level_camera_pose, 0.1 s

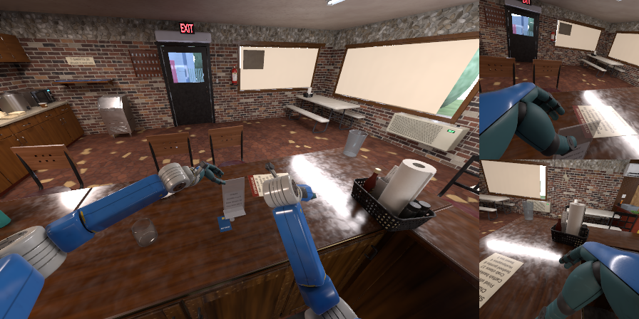R 190 422 428, -7 82 57, 99 0 12, 96, tips 15 -12 123, 21 106 124, 4 106 125. L -76 418 533, 74 64 21, 28 0 -96, 42, tips 15 -18 124, 21 -75 126, 4 -75 125. Base. Head 0 31. Camera 1673, 0 52 85, 100 0 0
R547605357493582557599500512096t500500500i500500500m500500500 L481604383574564521528500404042t500500500i500500500m500500500 B500500500 E500500

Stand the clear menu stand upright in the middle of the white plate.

R548605357 L487611386574564521527500404034t500496500i500504500m500504500
